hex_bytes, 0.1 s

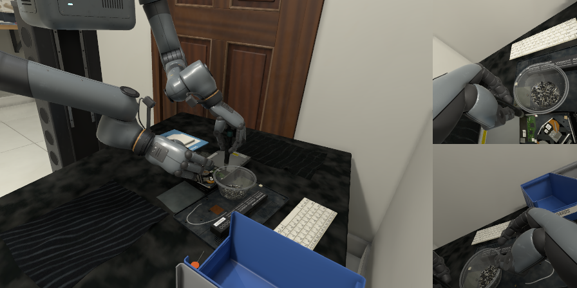R -9 326 562, 72 50 48, 55 -1 -83, 8, tips 17 29 123, 25 64 125, 6 44 75, -13 40 67. L 59 344 690, -1 100 3, -99 -1 15, 8, tips 16 -34 123, 25 -58 124, 6 -59 124, -14 -43 56. Base. Camera 960, 3 44 90, 100 -7 0

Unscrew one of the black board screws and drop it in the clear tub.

800800800800800800E9B8008008008008008008008008008008008008057FE80680181457AFFF800800800800800800800800800800800800800800800
